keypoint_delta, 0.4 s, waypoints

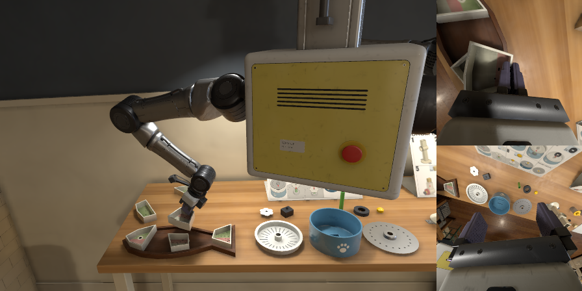R 419 202 1056, -7 100 2, 91 5 42, 94. L -154 581 896, -44 86 26, 50 -1 87, 4. Base. Camera 690, -2 35 94, 100 6 0

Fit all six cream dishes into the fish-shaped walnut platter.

R500500500 L418511480474501453492501456 B500500500
